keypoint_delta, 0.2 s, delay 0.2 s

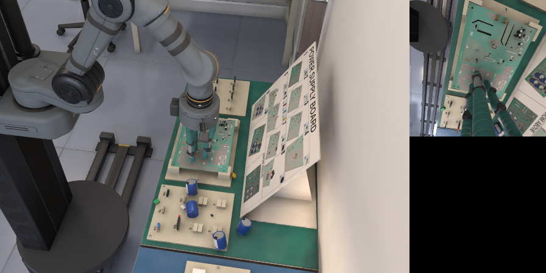R -19 931 806, -4 100 1, 64 2 77, 30. Base. Camera 1775, 0 73 68, 100 0 0

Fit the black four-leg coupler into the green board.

R500489500499499501500499500 B500500500
